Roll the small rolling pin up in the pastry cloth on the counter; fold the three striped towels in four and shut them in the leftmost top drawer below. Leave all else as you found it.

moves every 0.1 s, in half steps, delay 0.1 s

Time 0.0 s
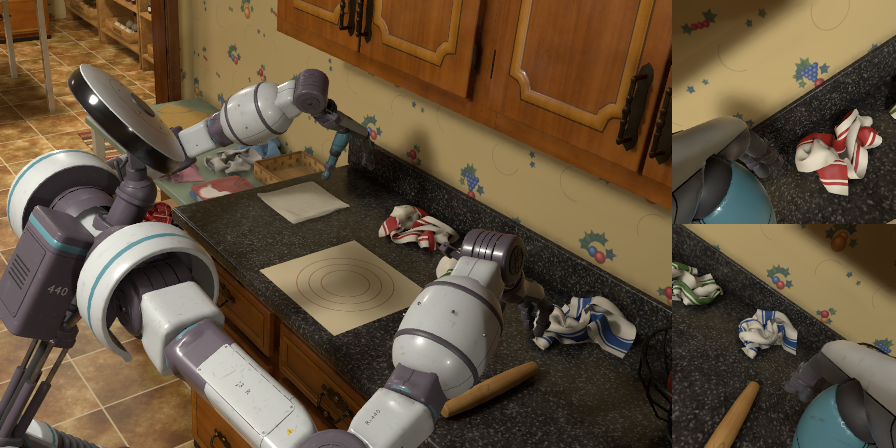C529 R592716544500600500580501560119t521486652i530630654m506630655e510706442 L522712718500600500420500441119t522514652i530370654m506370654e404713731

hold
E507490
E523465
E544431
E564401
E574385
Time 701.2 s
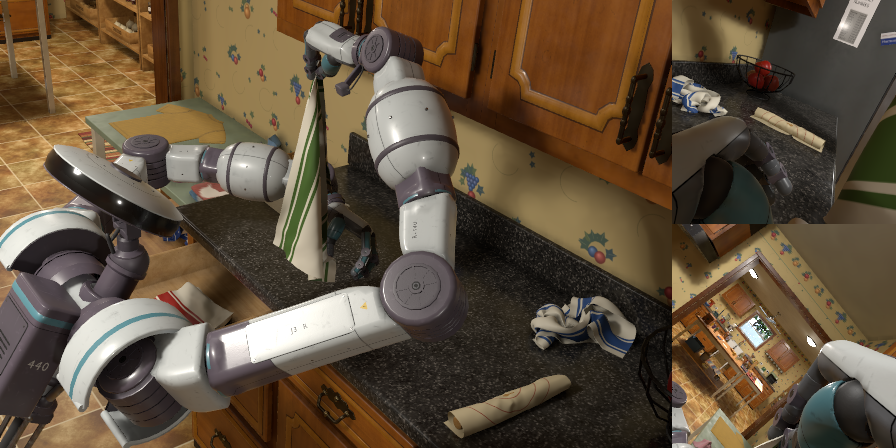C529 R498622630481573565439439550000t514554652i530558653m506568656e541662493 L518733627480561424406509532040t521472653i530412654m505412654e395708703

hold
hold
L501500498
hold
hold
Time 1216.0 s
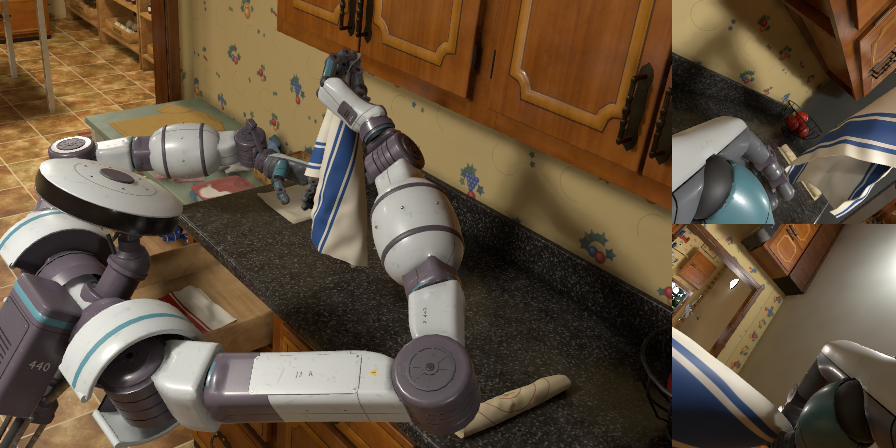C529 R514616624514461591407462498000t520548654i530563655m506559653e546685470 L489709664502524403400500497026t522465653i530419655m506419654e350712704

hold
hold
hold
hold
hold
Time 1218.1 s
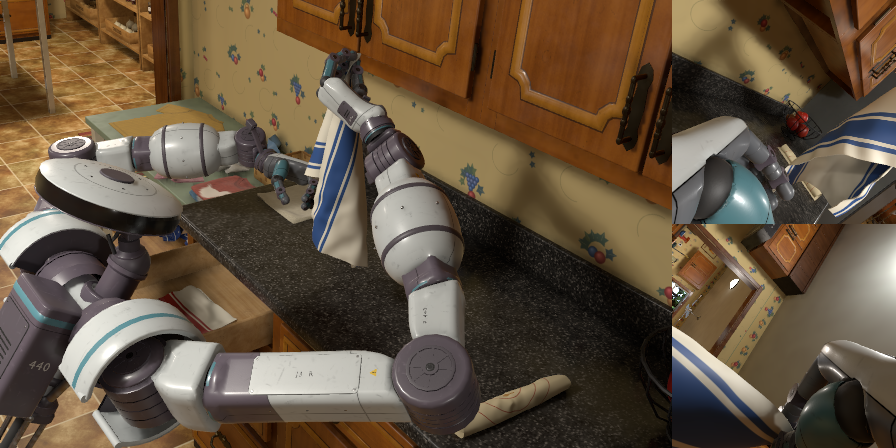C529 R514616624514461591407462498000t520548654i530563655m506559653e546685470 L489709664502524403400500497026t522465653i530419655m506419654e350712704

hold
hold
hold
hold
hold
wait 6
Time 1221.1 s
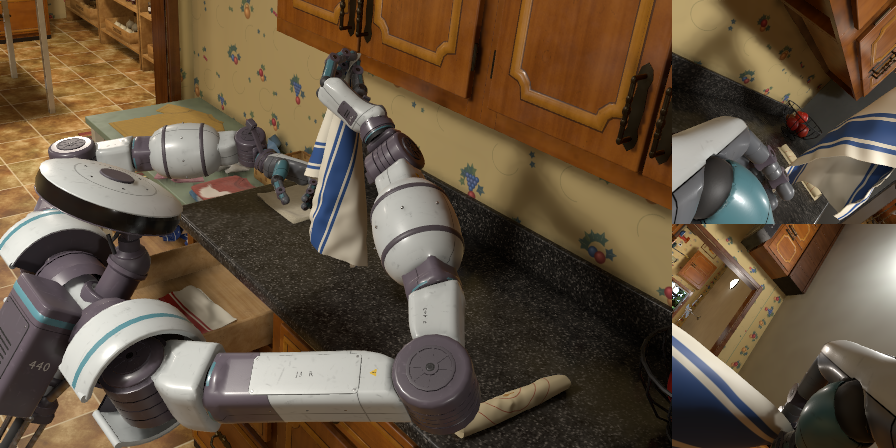C529 R514616624514461591407462498000t520548654i530562655m506559653e546685470 L489709664502524403400500497026t522465653i530419655m506419654e350712704

hold
hold
hold
hold
hold
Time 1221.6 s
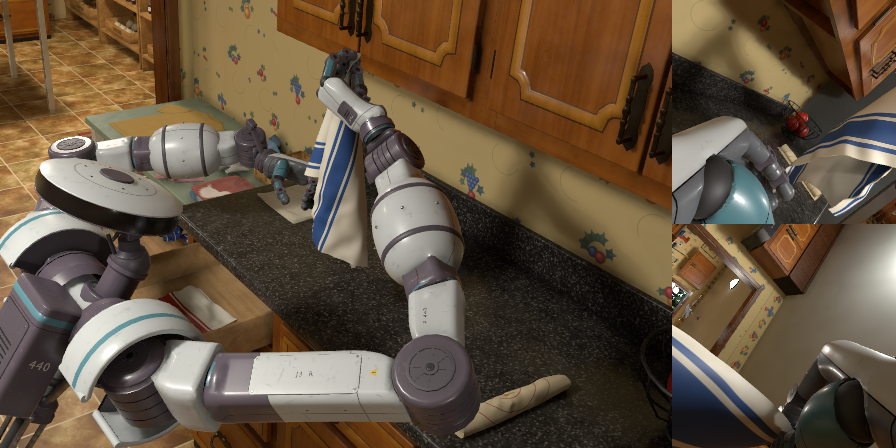C529 R514616624514461591407462498000t520548654i530562655m506559653e546685470 L489709664502524403400500497026t522465653i530419655m506419654e350712704

hold
hold
hold
hold
hold
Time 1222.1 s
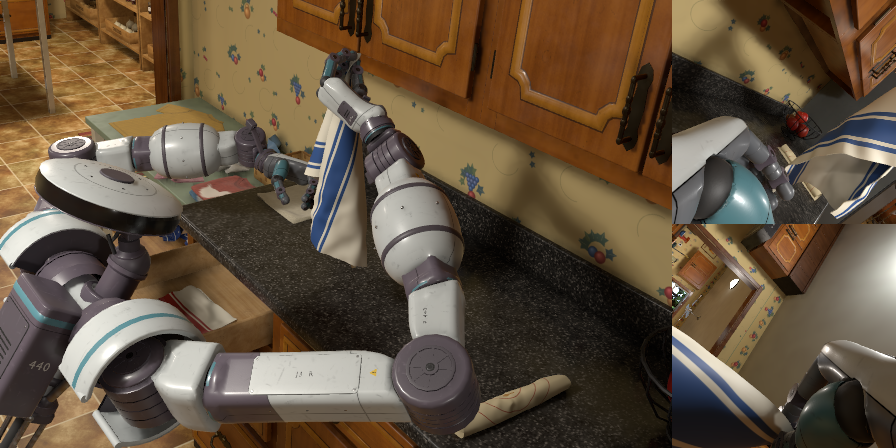C529 R514616624514461591407462498000t520548654i530562655m506559653e546685470 L489709664502524403400500497026t522465653i530419655m506419654e350712704

hold
hold
hold
hold
hold
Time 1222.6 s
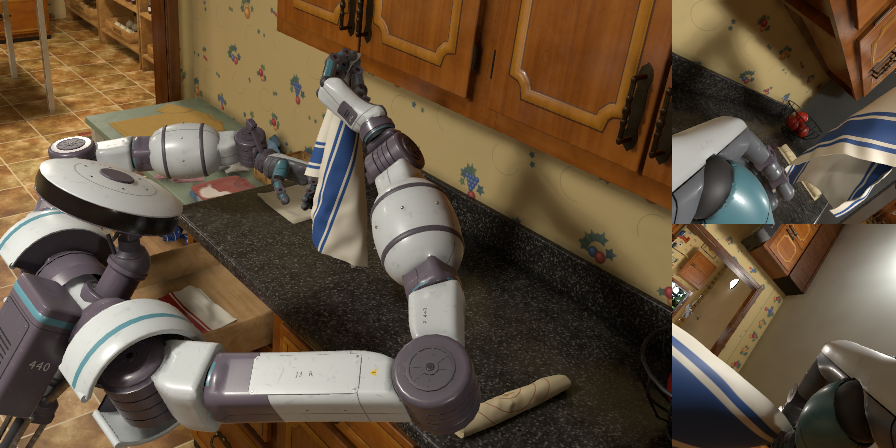C529 R514616624514461591407462498000t520548654i530562655m506559653e546685470 L489709664502524403400500497026t522465653i530419655m506419654e350712704

hold
hold
hold
hold
hold
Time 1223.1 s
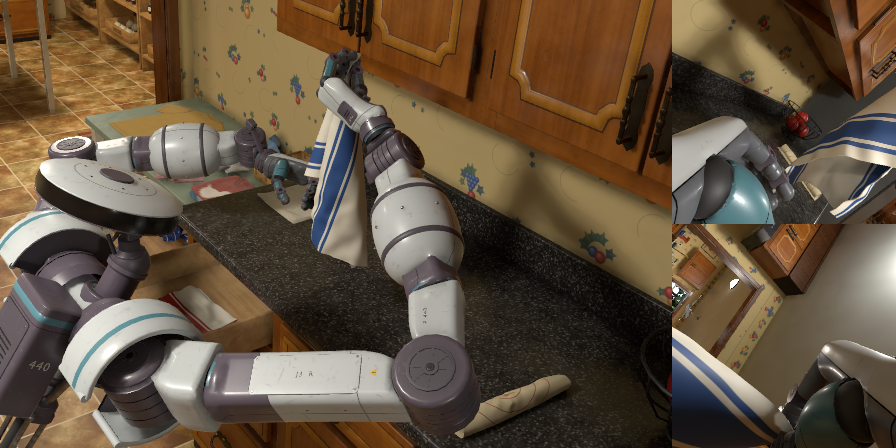C529 R514616624514461591407462498000t520548654i530562655m506559653e546685470 L489709664502524403400500497026t522465653i530419655m506419654e350712704

hold
hold
hold
hold
hold
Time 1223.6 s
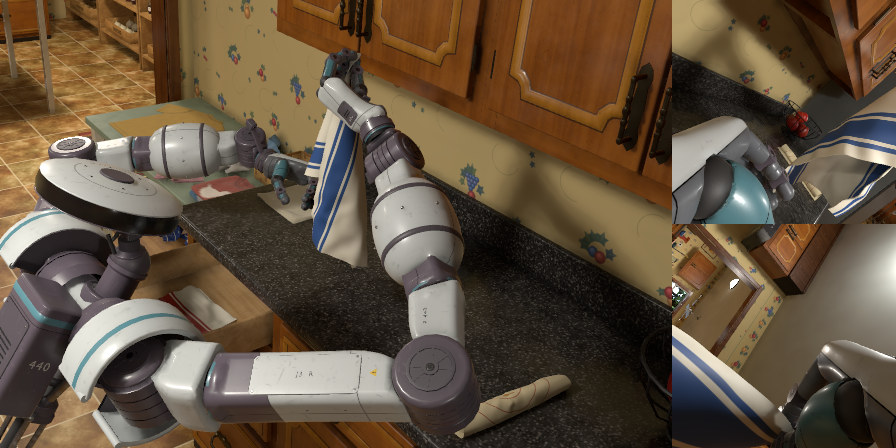C529 R514616624514461591407462498000t520548654i530562655m506559653e546685470 L489709664502524403400500497026t522465653i530419655m506419654e350712704

hold
hold
hold
hold
hold
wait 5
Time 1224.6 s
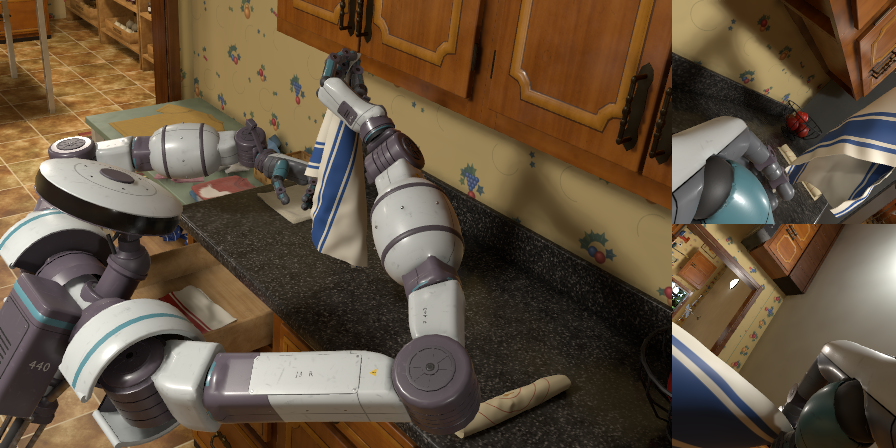C529 R514616624514461591407462498000t520548654i530562655m506559653e546685470 L489709664502524403400500497026t522465653i530419655m506419654e350712704

hold
hold
hold
hold
hold
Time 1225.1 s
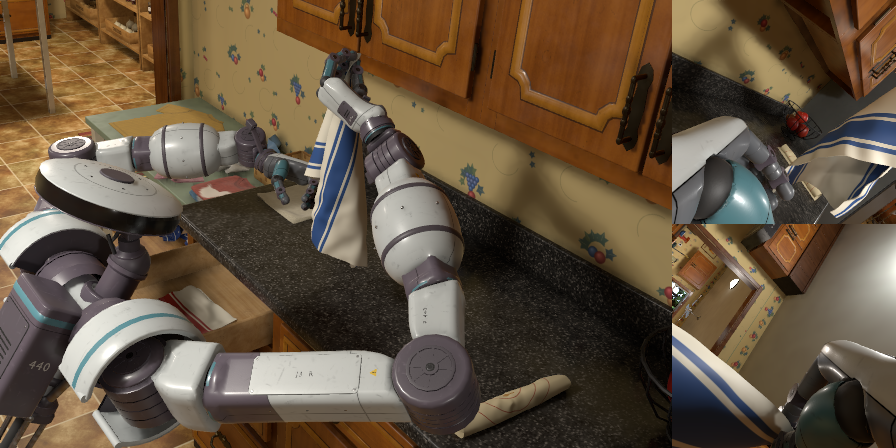C529 R514616624514461591407462498000t520548654i530562655m506559653e546685470 L489709664502524403400500497026t522465653i530419655m506419654e350712704

hold
hold
hold
hold
hold
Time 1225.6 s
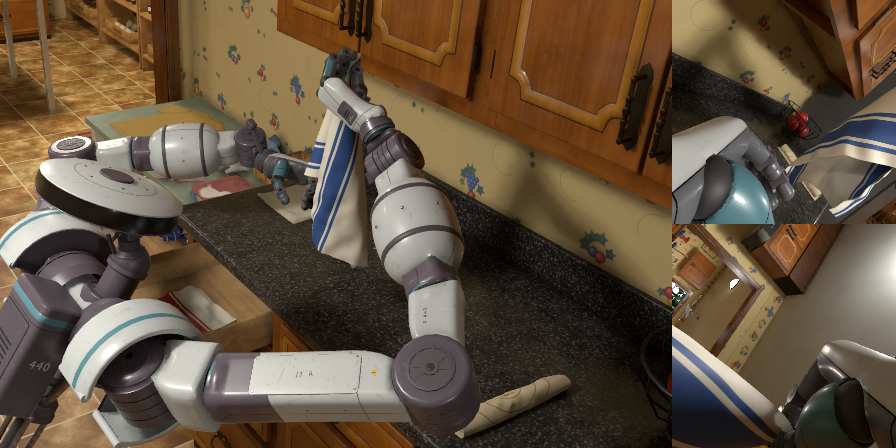C529 R514616624514461591407462498000t520548654i530562655m506559653e546685470 L489709664502524403400500497026t522465653i530419655m506419654e350712704

L498498493498496499500
L496496485496492499500t500501500
L495494476496486499500
L497494473496484499500
L498494469496482499500
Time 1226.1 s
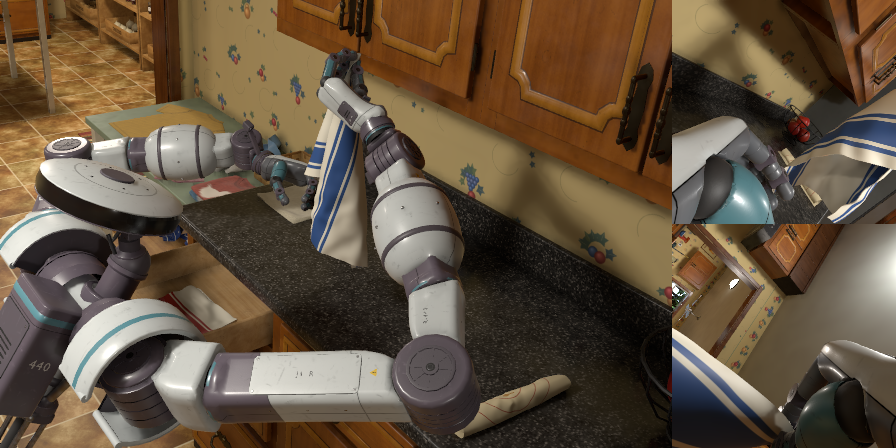C529 R514616624514461591407462498000t520548654i530562655m506559653e546685470 L489708662506523403400500494027t522465653i530419655m506419654e346713703

L502496467496482499500i500499500m500499500
L506496462496480499500
L508496459496480499500
L511496458496482499500
L514498458494484498500
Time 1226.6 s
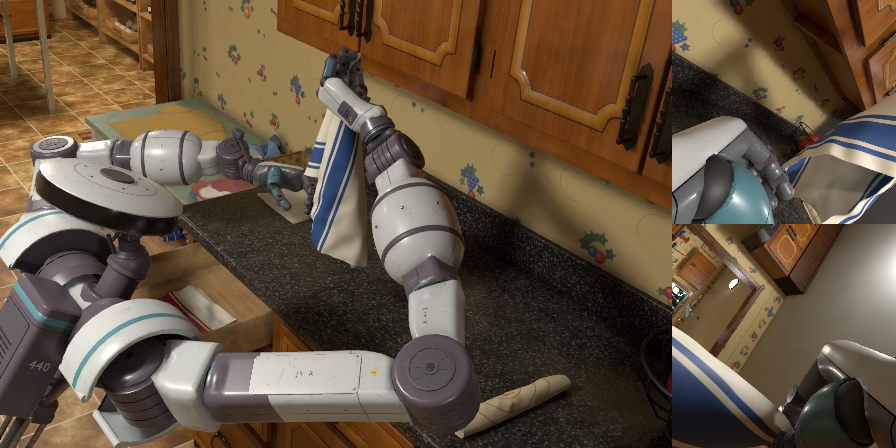C529 R514616624514461591407462498000t520548654i530562655m506559653e546685470 L490707653524518405403500476028t522466653i530418655m506418654e339712701

L517500460494486498500
L518500459496488499500
L519500461498488499500
L518500466498490499500
L510502480
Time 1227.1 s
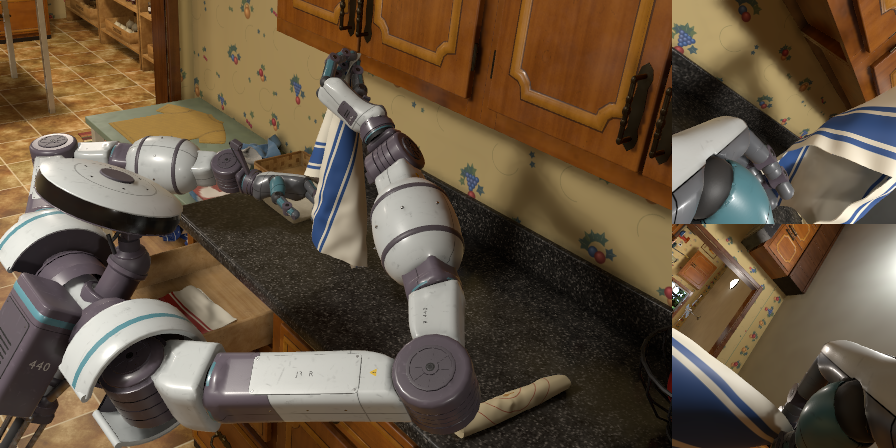C529 R514616624514461591407462498000t520548654i530562655m506559653e546685470 L495706642535515407407500465028t522466653i530418655m506418654e339710701

L503500492
hold
hold
hold
hold
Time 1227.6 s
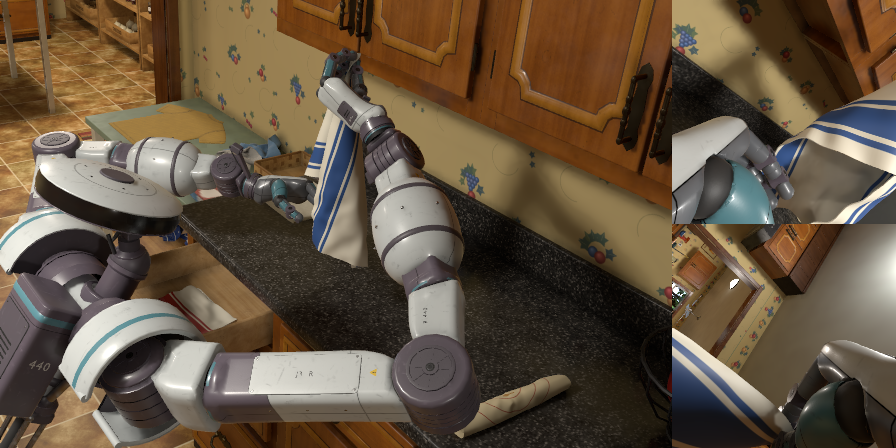C529 R514616624514461591407462498000t520548654i530562655m506559653e546685470 L497706640537514408407500462028t522466653i530418655m506418654e340709702

hold
hold
hold
hold
hold
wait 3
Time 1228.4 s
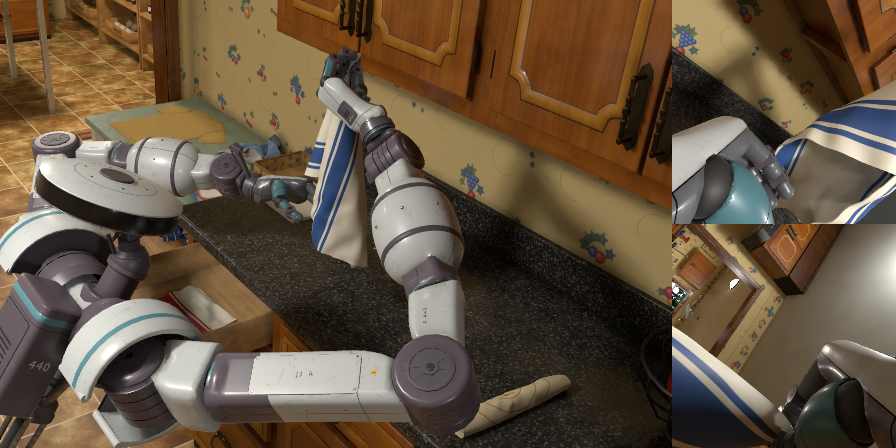C529 R514616624514461591407462498000t520548654i530562655m506559653e546685470 L497706640537514408407500462028t522466653i530418655m506418654e340709702

hold
hold
hold
hold
hold
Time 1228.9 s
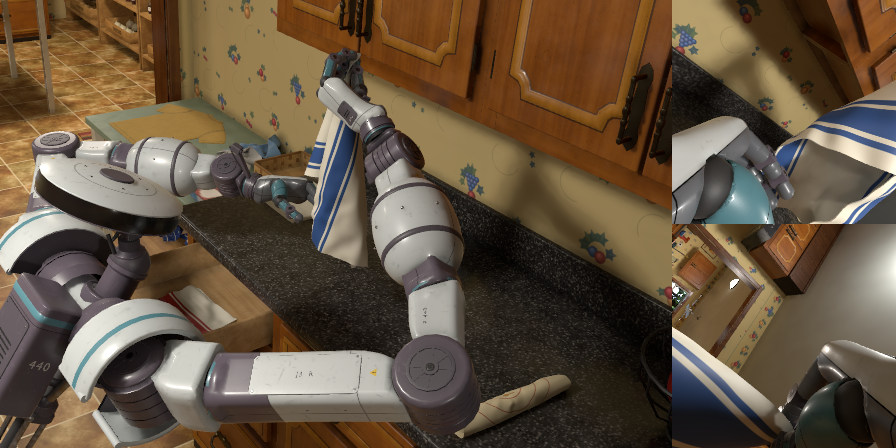C529 R514616624514461591407462498000t520548654i530562655m506559653e546685470 L497706640537514408407500462028t522466653i530418655m506418654e340709702

hold
hold
hold
hold
hold
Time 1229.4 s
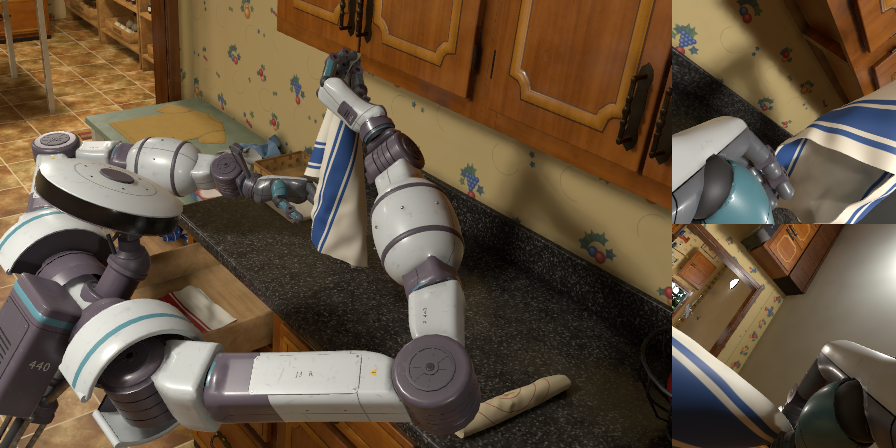C529 R514616624514461591407462498000t520548654i530562655m506559653e546685470 L497706640537514408407500462028t522466653i530418655m506418654e340709702

hold
hold
hold
hold
hold
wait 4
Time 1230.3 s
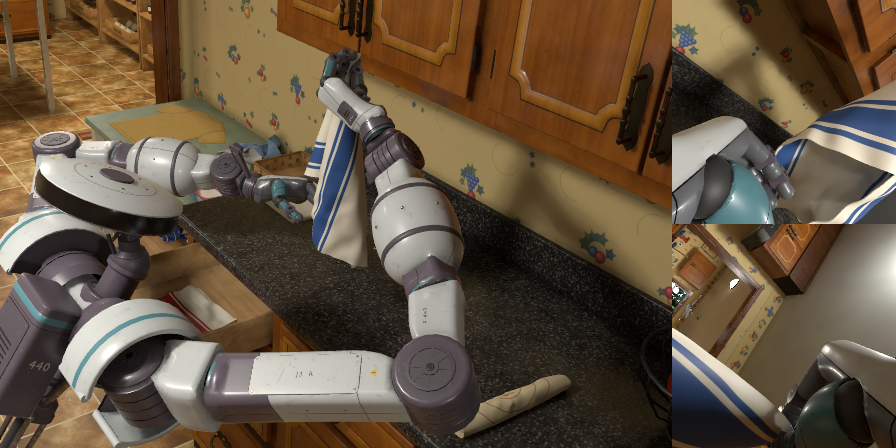C529 R514616624514461591407462498000t520548654i530562655m506559653e546685470 L497706640537514408407500462028t522466653i530418655m506418654e340709702

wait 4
L503500492500502500500
L506500485
L508500476500504500500
L507500473500506500500
L507500470500508500500
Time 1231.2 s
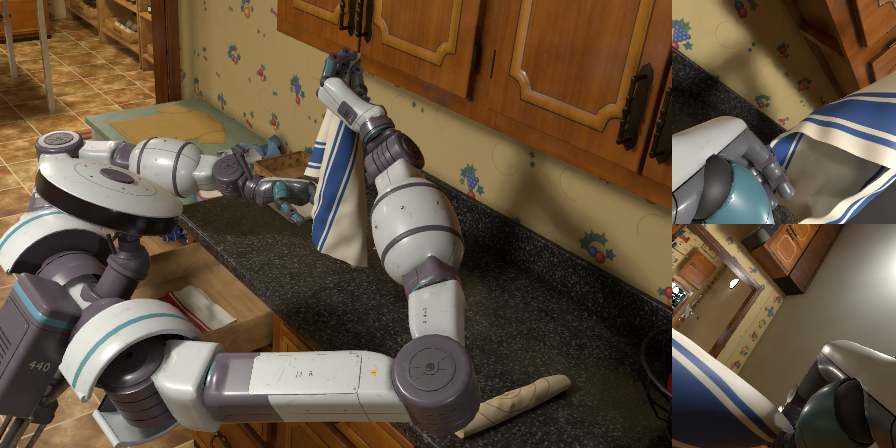C529 R514616624514461591407462498000t520548654i530562655m506559653e546685470 L498706636535514407407500464028t522466653i530418655m506418654e343708702

L506500472500508500500
L506500472500506500500
L503500472500506500500
L502500474500506500500
L500500480500506500500
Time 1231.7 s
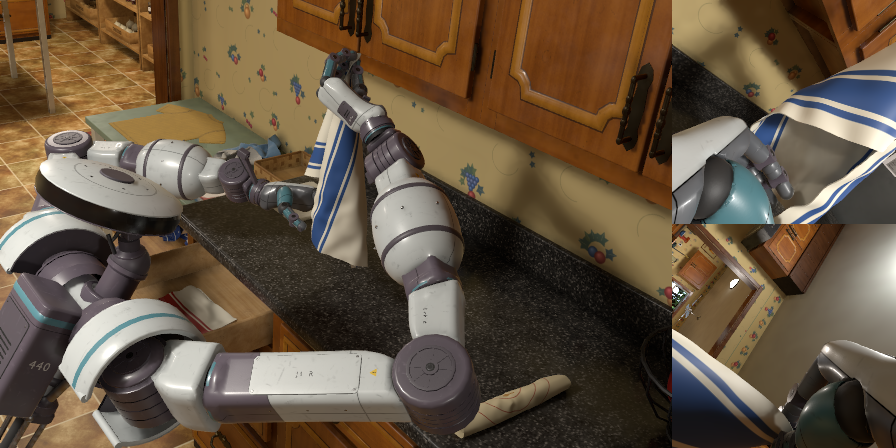C529 R514616624514461591407462498000t520548654i530562655m506559653e546685470 L499706630530514406405500470028t522466653i530418655m506418654e348708703

L501498488
hold
L500500500
hold
hold
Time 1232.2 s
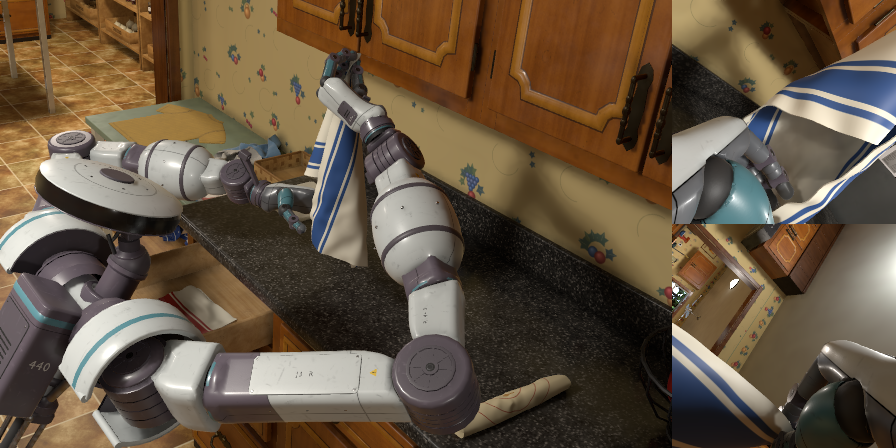C529 R514616624514461591407462498000t520548654i530562655m506559653e546685470 L499706627527514405404500472028t522466653i530418655m506418654e350708704

hold
hold
hold
hold
hold
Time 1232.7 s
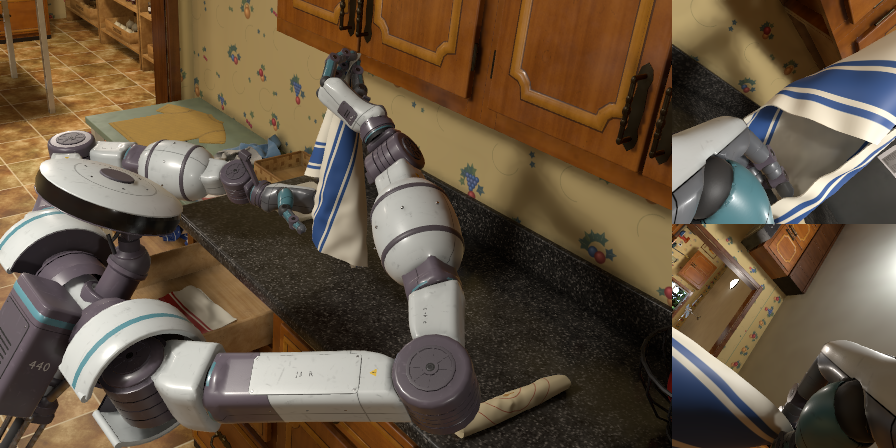C529 R514616624514461591407462498000t520548654i530562655m506559653e546685470 L499706627527514405404500472028t522466653i530418655m506418654e350709704

hold
hold
hold
hold
hold
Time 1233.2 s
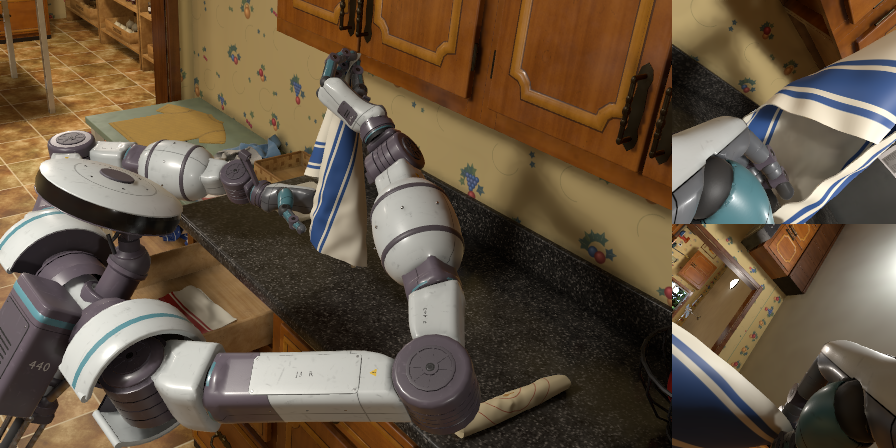C529 R514616624514461591407462498000t520548654i530562655m506559653e546685470 L499706627527514405404500472028t522466653i530418655m506418654e350709704

hold
hold
hold
hold
hold
